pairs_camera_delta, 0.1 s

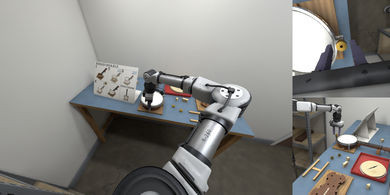R 24 49 697, 1 76 65, -16 65 -75, 39. Base. Camera 599, 0 -75 -66

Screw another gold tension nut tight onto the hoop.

position x=+29 y=-19 z=-14 rotation rx=-0.5 ry=-18.1 rz=-15.5 grip=+3 | base forward=+0 left=+0 turn_left=+0.0
